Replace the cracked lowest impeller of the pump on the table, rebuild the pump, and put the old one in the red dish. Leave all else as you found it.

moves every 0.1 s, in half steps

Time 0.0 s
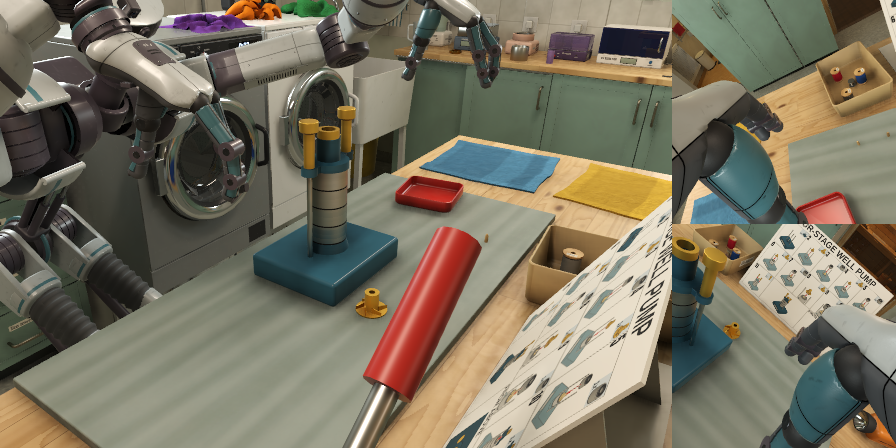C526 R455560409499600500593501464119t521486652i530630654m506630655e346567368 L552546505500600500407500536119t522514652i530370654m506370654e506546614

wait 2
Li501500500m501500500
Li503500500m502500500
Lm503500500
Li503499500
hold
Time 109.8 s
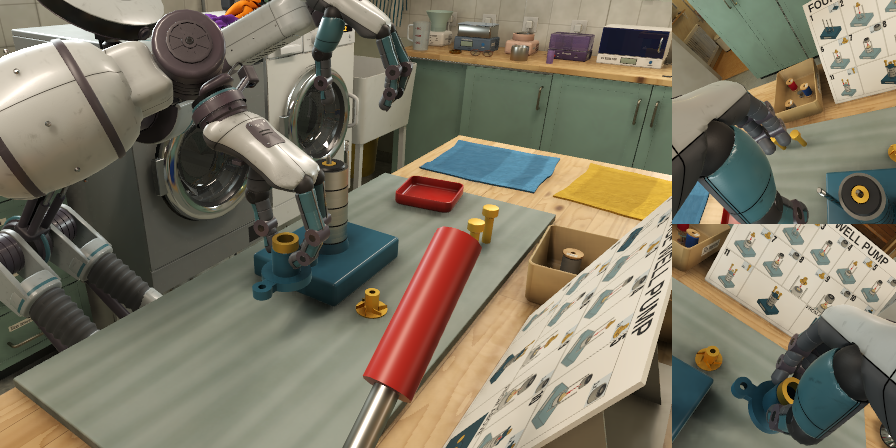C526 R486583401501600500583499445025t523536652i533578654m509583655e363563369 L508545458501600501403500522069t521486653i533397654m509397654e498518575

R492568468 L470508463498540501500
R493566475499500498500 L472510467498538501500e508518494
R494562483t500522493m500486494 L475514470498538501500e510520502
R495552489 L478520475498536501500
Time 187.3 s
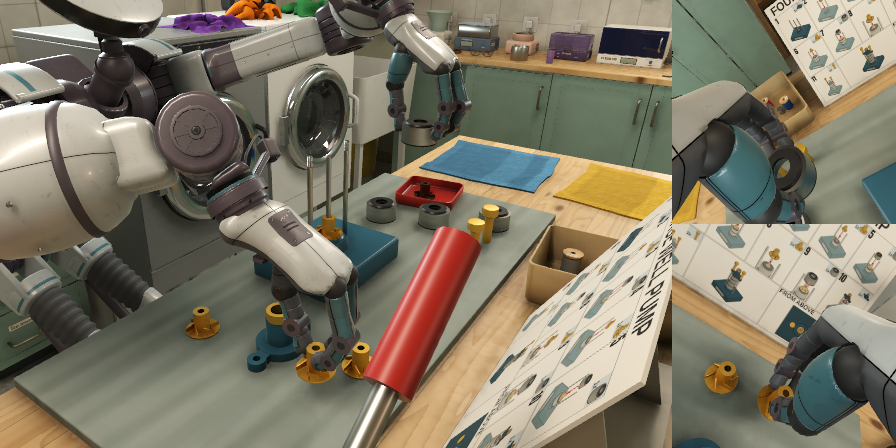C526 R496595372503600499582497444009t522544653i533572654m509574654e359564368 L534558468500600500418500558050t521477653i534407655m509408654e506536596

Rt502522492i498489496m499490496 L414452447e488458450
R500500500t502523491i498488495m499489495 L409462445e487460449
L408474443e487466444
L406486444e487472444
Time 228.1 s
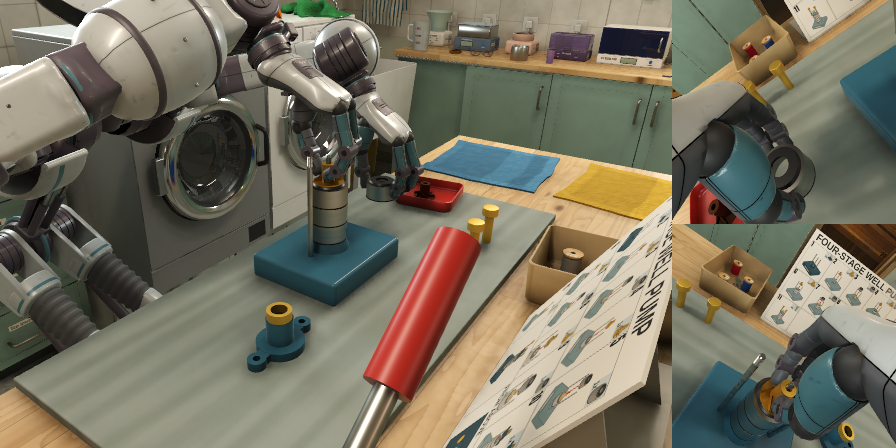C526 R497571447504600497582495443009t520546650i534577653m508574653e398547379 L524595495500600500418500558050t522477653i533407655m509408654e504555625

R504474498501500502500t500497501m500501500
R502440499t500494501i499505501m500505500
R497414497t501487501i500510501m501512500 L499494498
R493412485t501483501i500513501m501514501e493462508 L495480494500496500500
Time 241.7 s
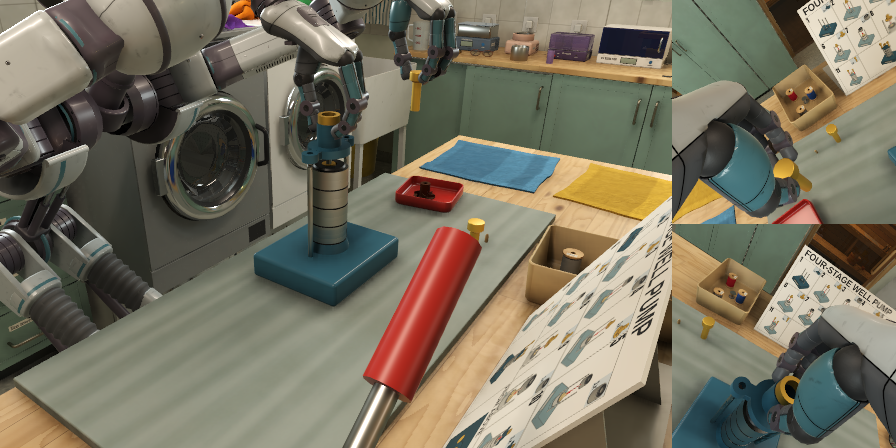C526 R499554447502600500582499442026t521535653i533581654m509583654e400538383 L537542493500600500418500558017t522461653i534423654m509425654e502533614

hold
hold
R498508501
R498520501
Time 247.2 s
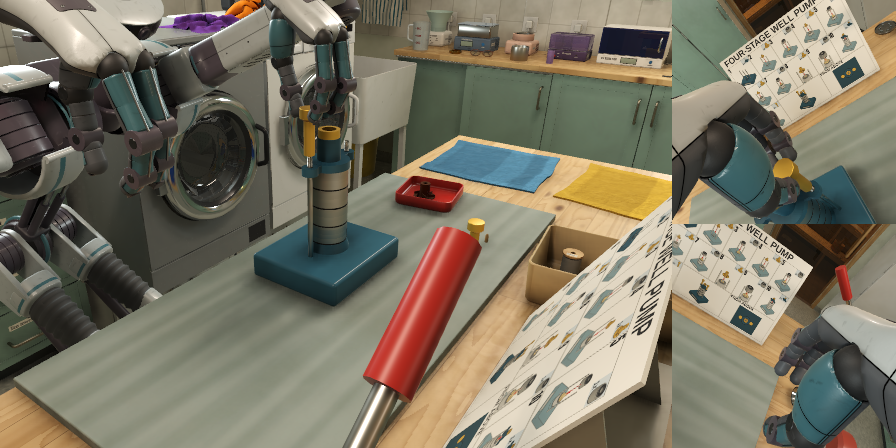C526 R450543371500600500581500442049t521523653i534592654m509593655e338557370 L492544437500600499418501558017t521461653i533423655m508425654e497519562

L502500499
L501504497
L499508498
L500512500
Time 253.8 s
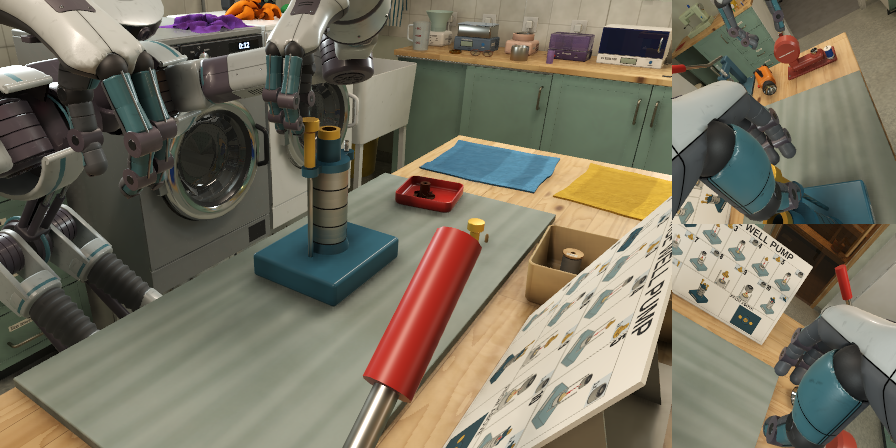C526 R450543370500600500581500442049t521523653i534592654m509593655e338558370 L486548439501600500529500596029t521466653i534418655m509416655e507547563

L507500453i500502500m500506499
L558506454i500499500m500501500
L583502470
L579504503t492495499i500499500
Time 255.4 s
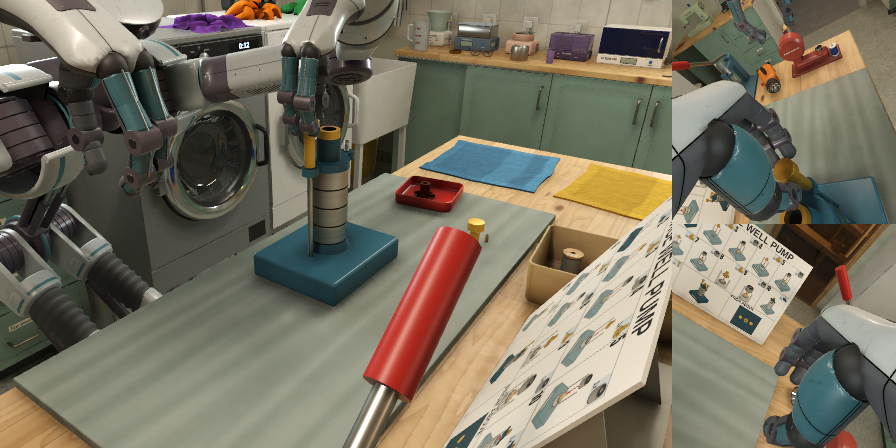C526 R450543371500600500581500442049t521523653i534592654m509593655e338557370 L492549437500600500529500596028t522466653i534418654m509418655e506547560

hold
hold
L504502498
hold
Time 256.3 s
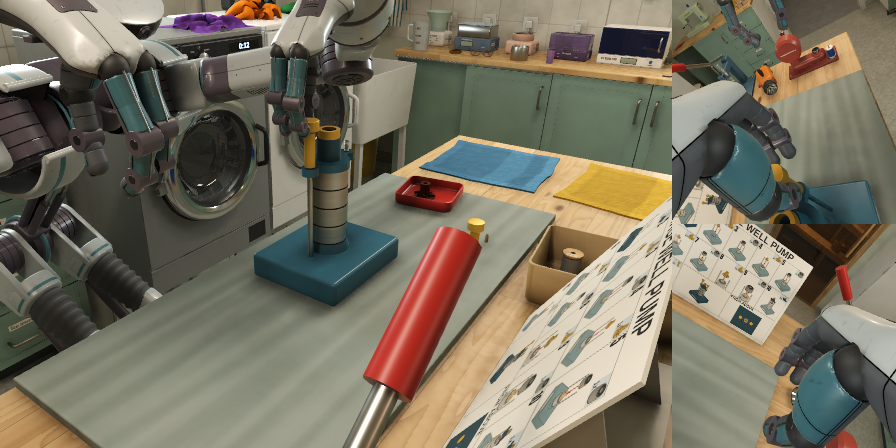C526 R451543371500600500581500442049t521523653i534592654m509593655e338557370 L487549438500600500529500596028t522466653i534418654m509418655e507547561

Re500500500 L513500461e489492467
L564502457e490492463
L586502476
L577504509t490493499
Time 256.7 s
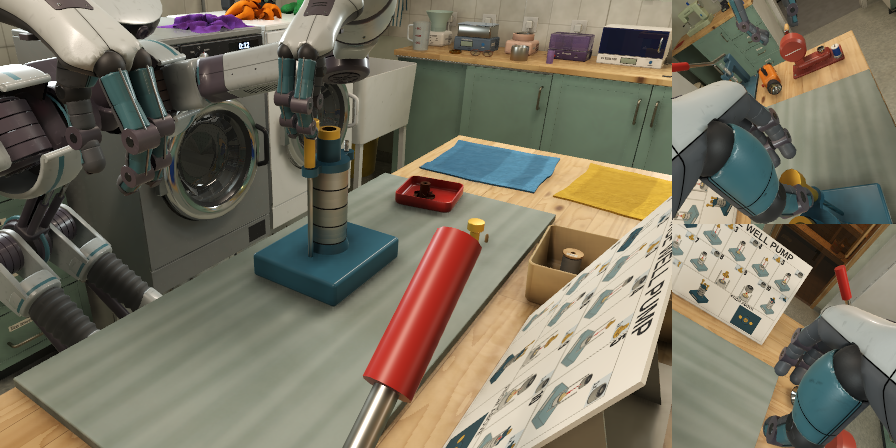C526 R450543371500600500581500442049t521523653i534592654m509593655e338557370 L494548433500600500529500596036t527475654i534418654m509418655e505546556

L539506533t492489498
L481500550t498497500
L434496548t501500500e510500546
L412498523e503492521
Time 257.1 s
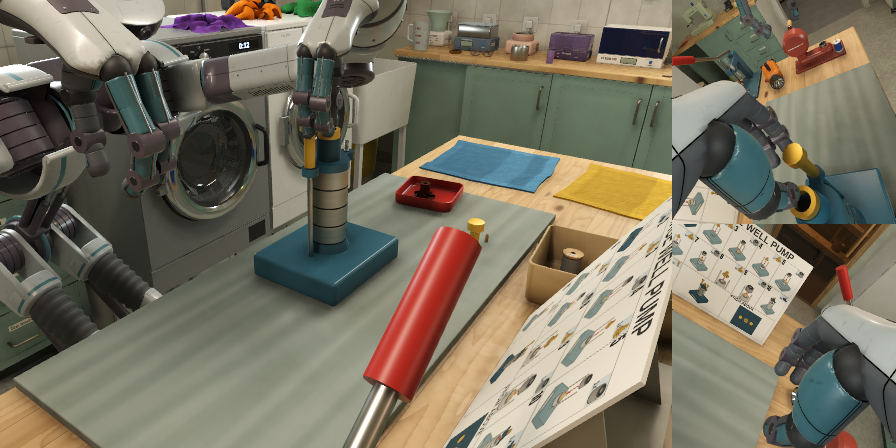C526 R451544370500600500581500442049t521523653i534592654m509593655e338557370 L495549439500600499529501596032t520465653i534408656m509418655e507548563

L421500497t501501500i500512498e497488497
L464502470m501508498
L519500451i500501500m500503499
L565504455
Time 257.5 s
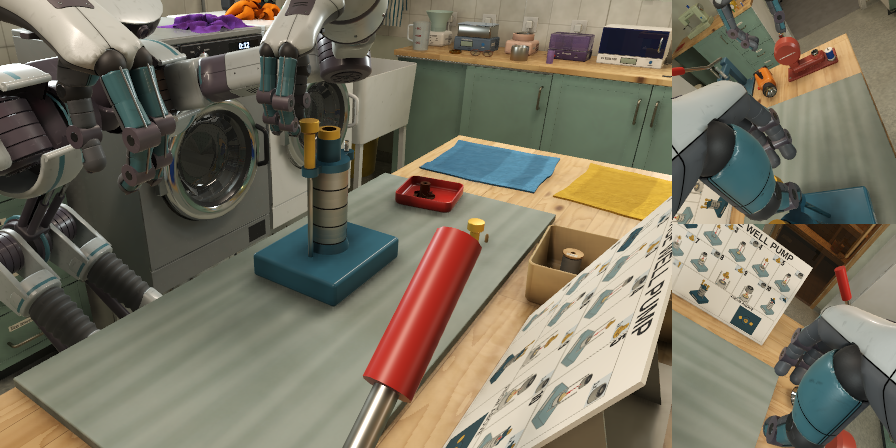C526 R450543371500600500581500442049t521523653i534592654m509593655e338557370 L487549435501600500529500596027t521466653i534419654m509418655e506546559

L585504474i500499500
L576504507t491493499i500499500
L537504533t494490498e510508535
L480500551t499497499e513498551
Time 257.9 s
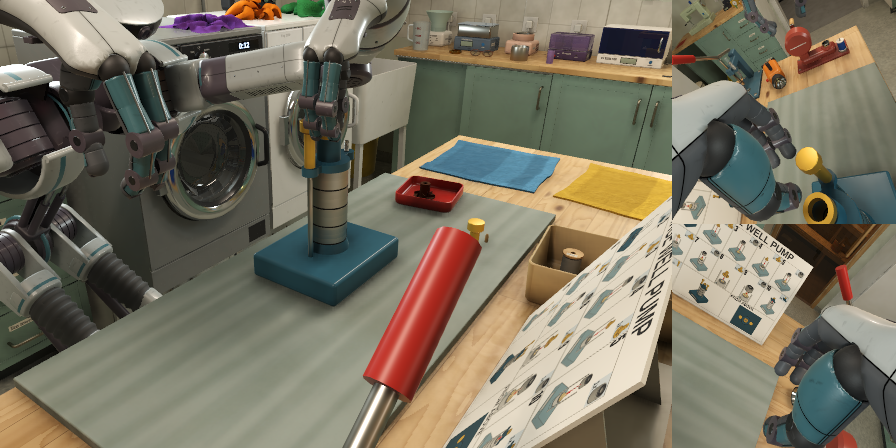C526 R451544370500600500581500442049t521523653i534592654m509593655e338557370 L500550435499600500529500596028t521466653i534418654m509418654e506547558

L435496550t501500500
L413496522
L427500499i499512498
L477502484
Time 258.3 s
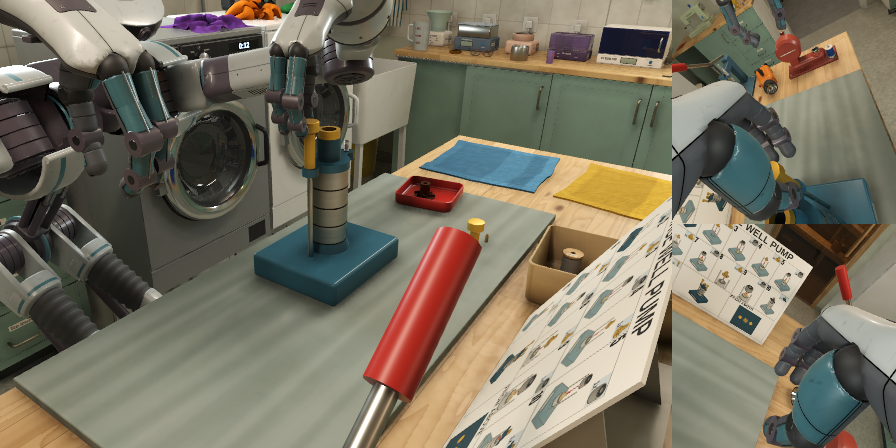C526 R450543370500600500581500442049t521523653i534592654m509593655e338557370 L487549439501600500529500596029t522466653i534417654m509415655e507547563

L540500482i500501500
L551502485
L525504493e498496496
hold
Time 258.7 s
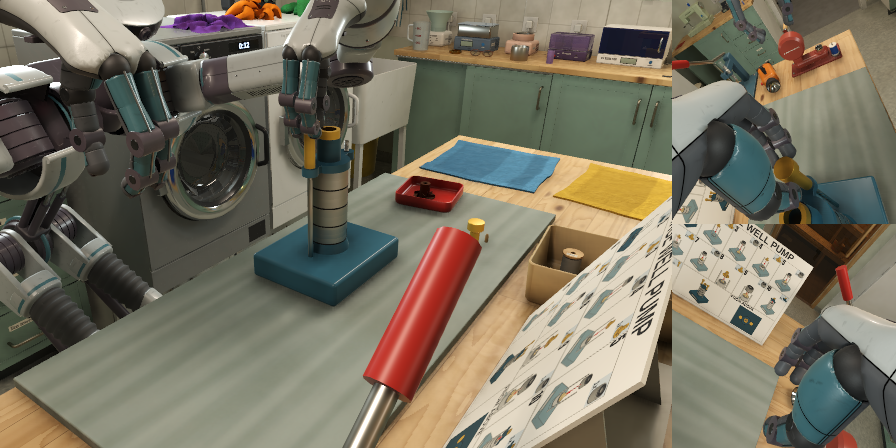C526 R451544371500600500581500442049t521523653i534592654m509593655e338557370 L493550437500600500529500596028t522466653i534418654m509418654e507547560

hold
L498498501
hold
hold
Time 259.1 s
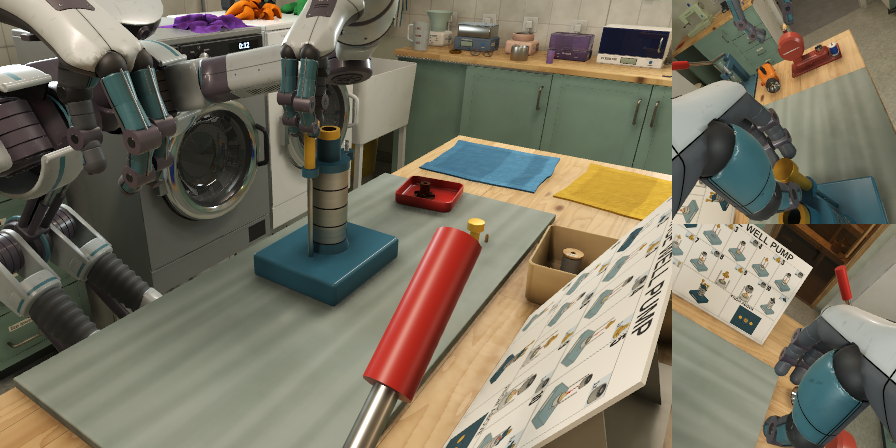C526 R450543371500600500581500442049t521523653i534592654m509593655e338557370 L492549437500600500529500596028t522466653i534418654m509418654e506547561

L502500499
hold
hold
hold
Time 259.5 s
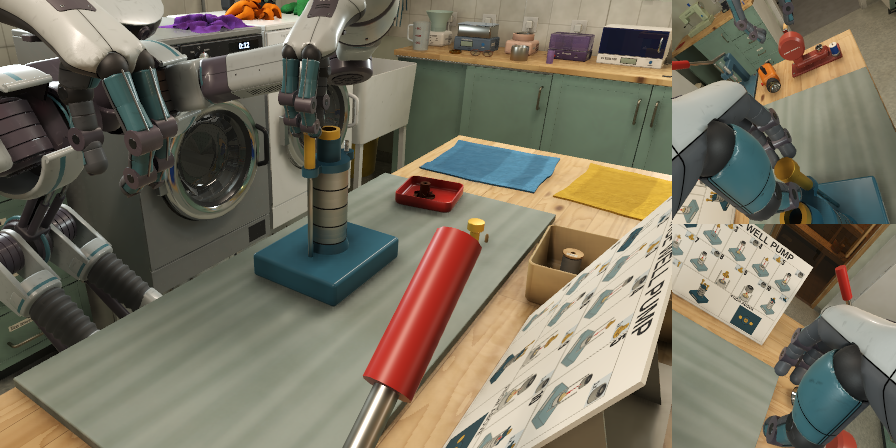C526 R450543371500600500581500442049t521523653i534592654m509593655e338557370 L493549437500600500529500596028t522466653i534418654m509418654e506547561

hold
L502474499t500502500i500498500m500497500
L504450500t500506500i500494500m500494500
L512434503500496500500t500508500i500492500m500492500
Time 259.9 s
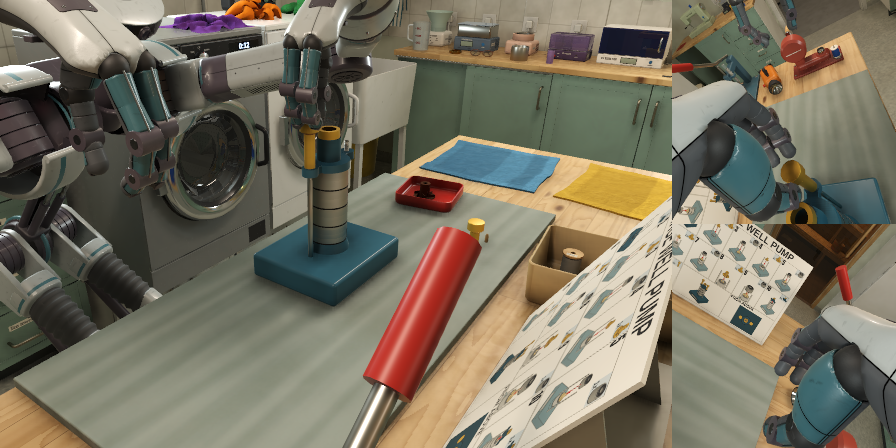C526 R451543371500600500581500442049t521523653i534592654m509593655e338557370 L493544437500600500529500596032t522468653i534416654m509416654e506544559

L528442507500490500500
L550460512500478500500e494468516
L568482519500468500500e500476533
L583502523500462500500e505488540
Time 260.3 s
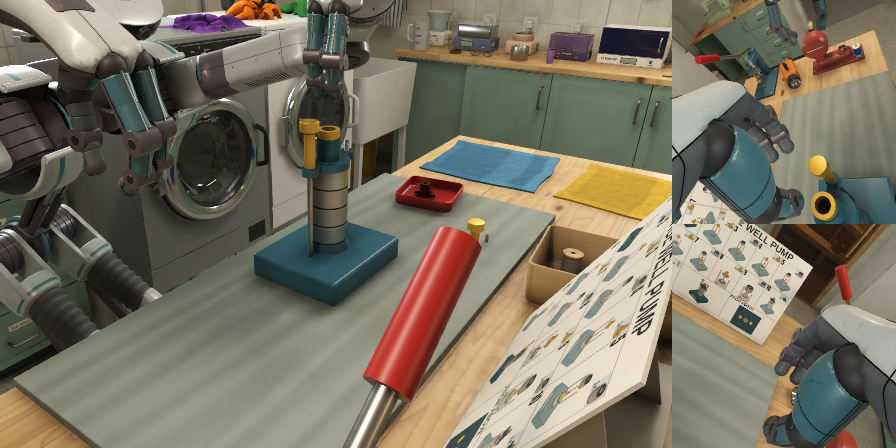C526 R450543371500600500581500442049t521523653i534592654m509593655e338557370 L502536439500600500516500599044t521474653i534410654m509410654e504538561

L589512525500460500500e507496539
L585524522499460498500e508500541
L583534521501460497500
L575546518499460498500
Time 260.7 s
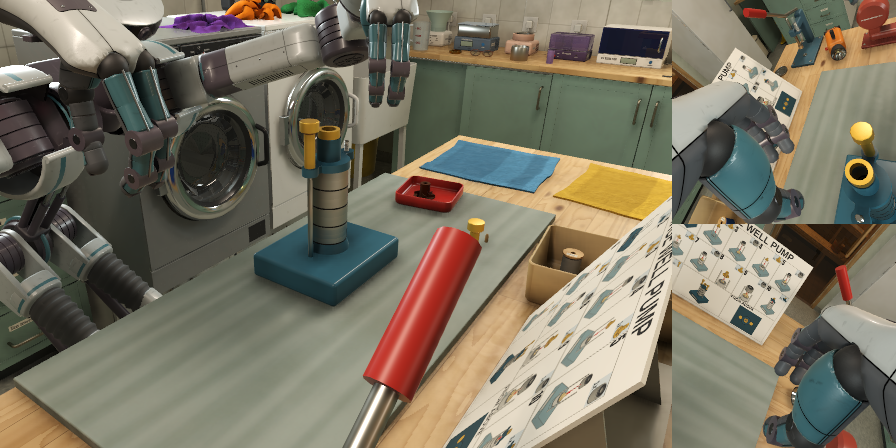C526 R450543371500600500581500442049t521523653i534592654m509593655e338557370 L519540444500600500488500599044t521474653i534410654m509410654e506538569

L570556518500460500500
L563568517500460500500
L560572516499460498500e509516533
L558576515501460497500
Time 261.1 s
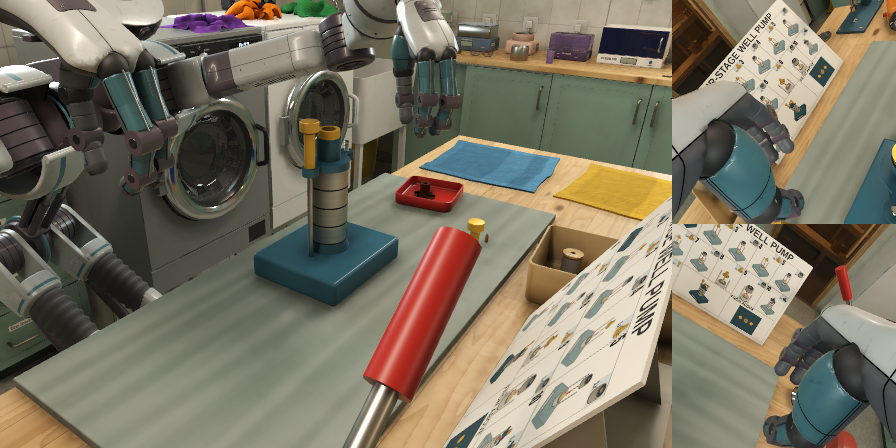C526 R450543371500600500581500442049t521523653i534592654m509593655e338557370 L533553447499600500461500592044t521474653i534410654m509410654e508542576

L559574517499460498500
L558576515500460500500
L559578517500458500500
L558576515502460499500e504518509
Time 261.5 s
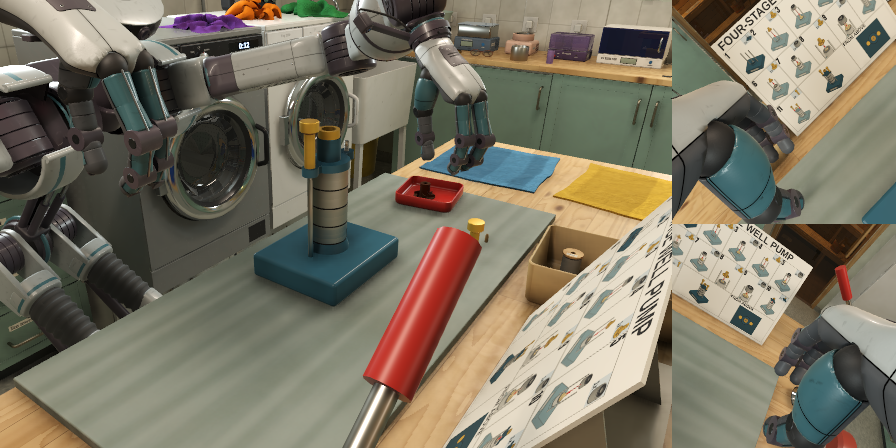C526 R450543371500600500581500442049t521523653i534592654m509593655e338557370 L544568451499600500437500577044t521474653i534410654m509410654e509547580

L558576515501460497500e505518506
L555572514501462497500e504518498
L551568514499464498500e505520496
L540554510499472498500e503514497
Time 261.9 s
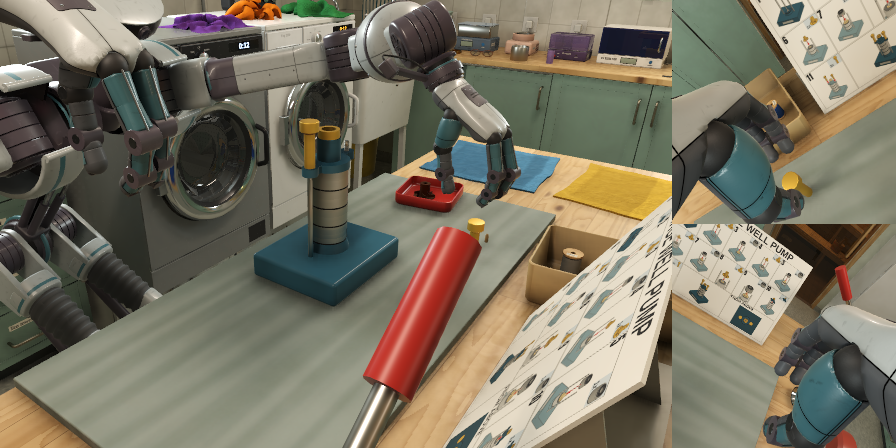C526 R450543371500600500581500442049t521523653i534592654m509593655e338557370 L556582454500600500418500558044t521474653i534410654m509410654e510551580

L529540506500480500500
L515520504502488499500
hold
L499498498499500498500
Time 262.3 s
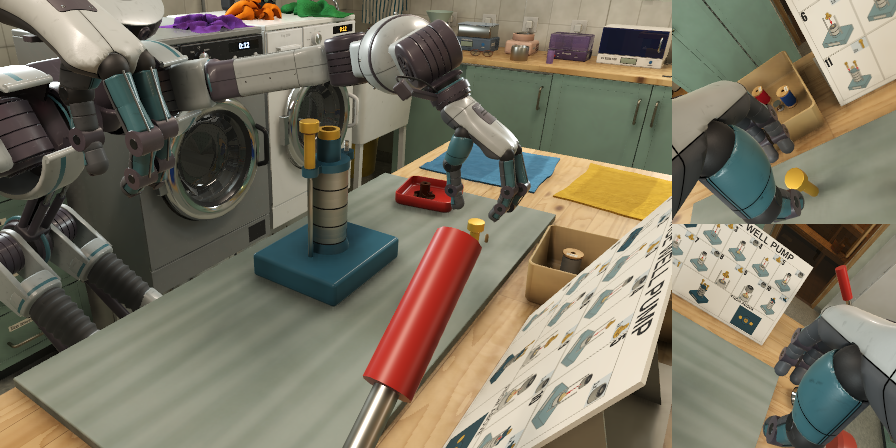C526 R451543371500600500581500442049t521523653i534592654m509593655e338557370 L560588455500600500413500549044t521474653i534410654m509410654e510552579

hold
L500500500
L501510502t500496500i500503500m500503500
L503526503t500494500i500505500m500505500
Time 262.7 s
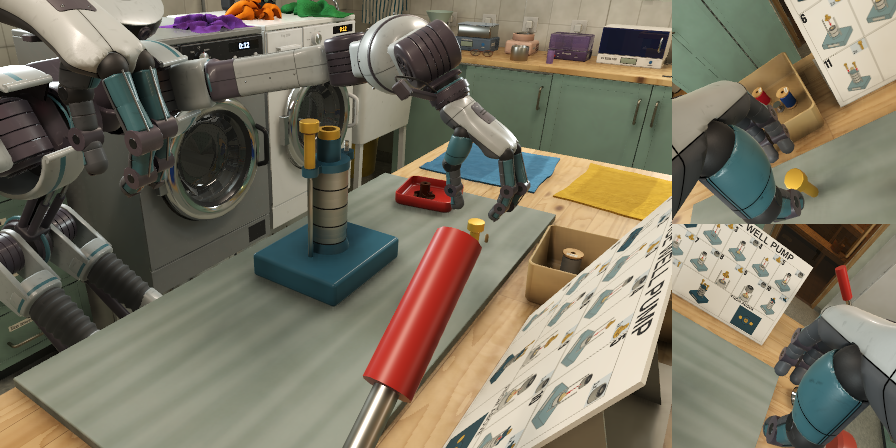C526 R450543371500600500581500442049t521523653i534592654m509593655e338557370 L560588455500600500413500549043t522474653i534410654m509410654e510552580

L503538503
L503538501t500496500i500505500m500505500
L500528500i500501500m500501500
L500514500t501490498i499505499m500505499
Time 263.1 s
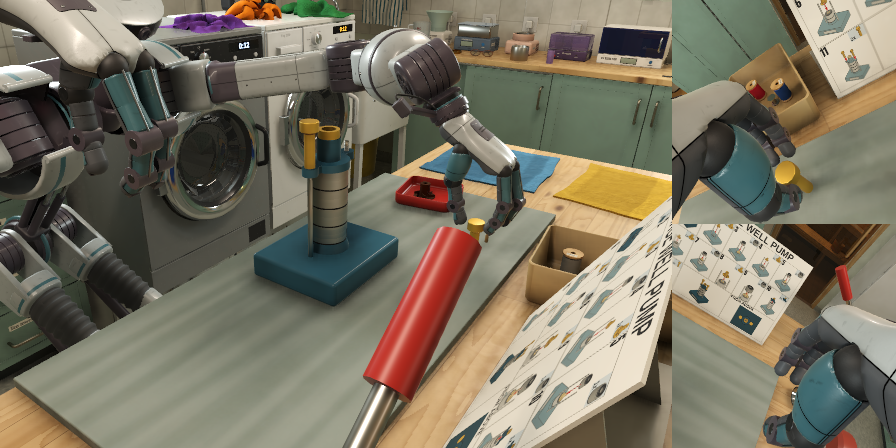C526 R450543371500600500581500442049t521523653i534592654m509593655e338557370 L560595455500600500413500549032t522468653i534416654m509416654e511556580

Lt500499500i500501500m500501500
Lt500495499i500503500m500504499
Lt499504501i500499501m500499501
hold
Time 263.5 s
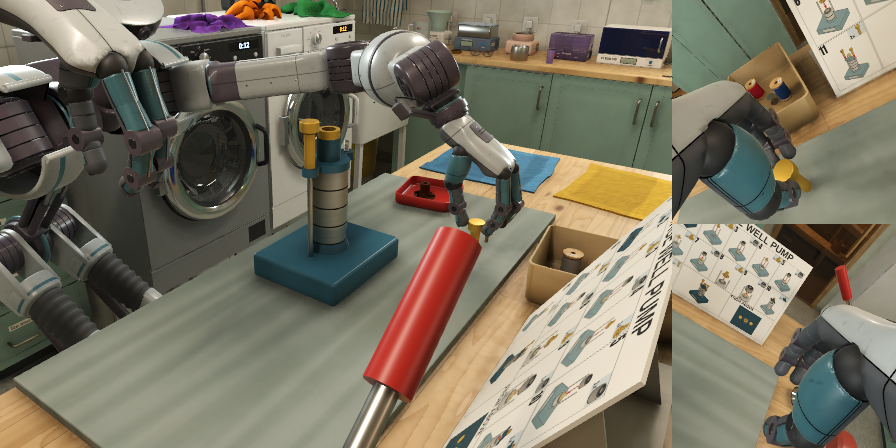C526 R450543371500600500581500442049t521523653i534592654m509593655e338557370 L560595455500600500413500550025t522464653i534418654m509419654e511557580

Li500499500
L499500503m500499500
hold
L498498501
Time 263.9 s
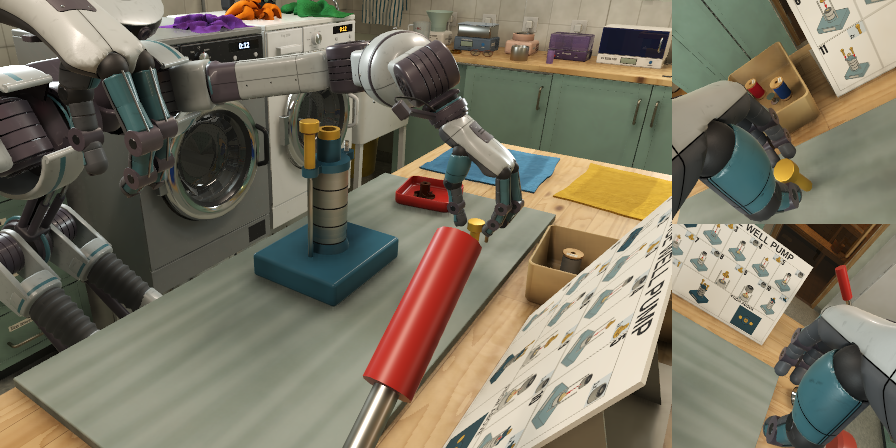C526 R450543371500600500581500442049t521523653i534592654m509593655e338557370 L560595455500600500413500549029t521467653i534418654m509417655e511557581

hold
hold
hold
L500502500t500496500i500503500m500504500
Lt500495500i500505500m500505500
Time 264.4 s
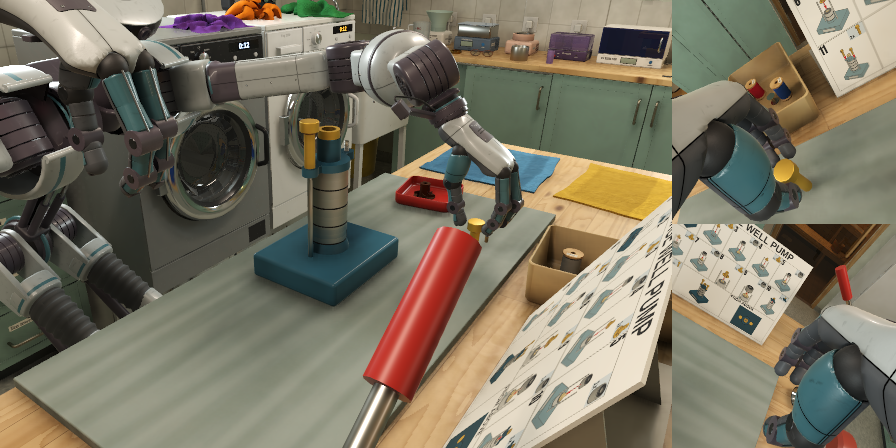C526 R450543371500600500581500442049t521523653i534592654m509593655e338557370 L560595455500600500413500549028t521466653i534418654m509418655e511557581

L501502502t500495500m500505500
Lt500495500i500505500m500505500
Lt500500499i500501500m500501500
Lt501491497i499504498m500504498
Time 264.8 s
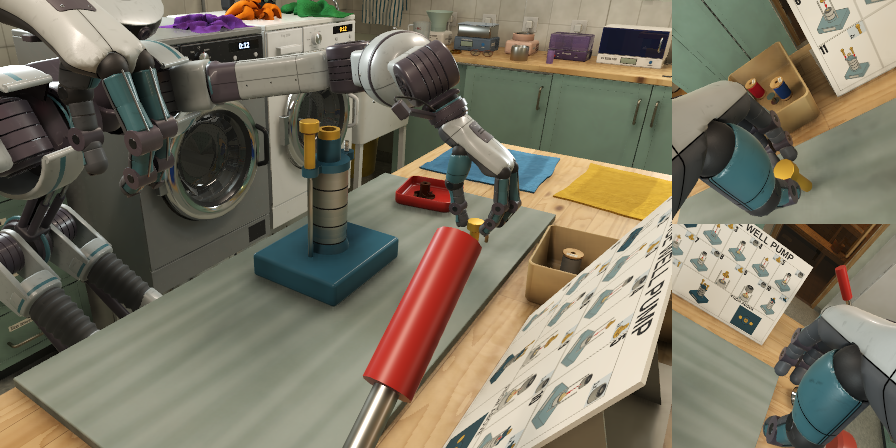C526 R450543371500600500581500442049t521523653i534592654m509593655e338557370 L560595455500600500413500550021t521463654i534422655m509422655e511557581

L500502500t502481494i498508497m499508496
L500498500t502474492i498512496m499511495
L500484500
L500468500e497476497
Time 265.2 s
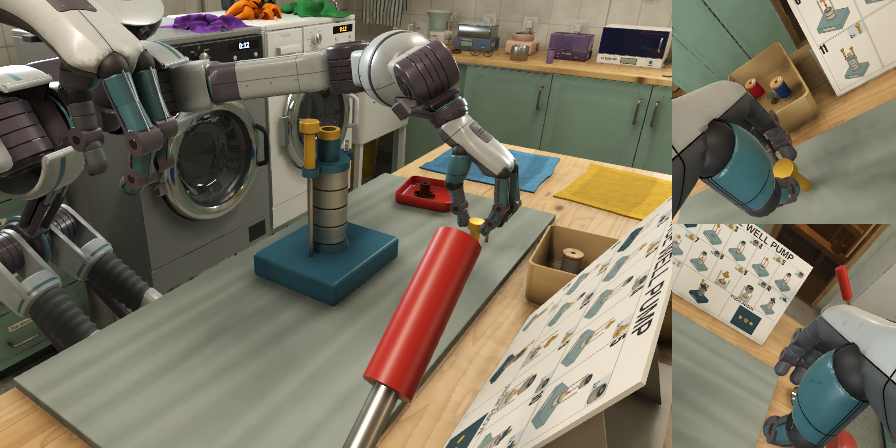C526 R450543371500600500581500442049t521523653i534592654m509593655e338557370 L560595455500600500413500549017t522460653i533422654m508423654e511557581

L499460498i498513496m500511495
L498462501
L498478501
hold
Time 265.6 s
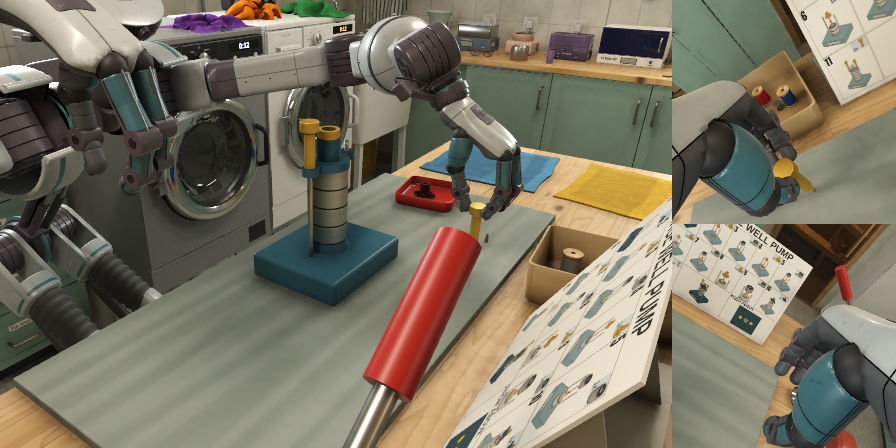C526 R450543371500600500581500442049t521523653i534592654m509593655e338557370 L560588456500600500413500550017t522460653i534422654m509423654e510552580

hold
L488480499
L475456498500502500500
L460428499
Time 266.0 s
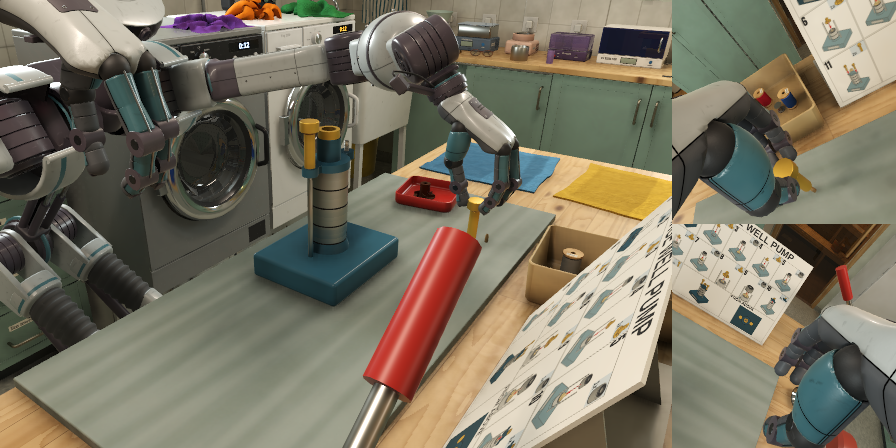C526 R451543371500600500581500442049t521523653i534592654m509593655e338557370 L558584455500600500413500550017t522460653i534422654m509423654e510551580

L450416501500504500500e490454502
L445406501e487446501
L445404501500504500500e487448500
L445404501e485446496
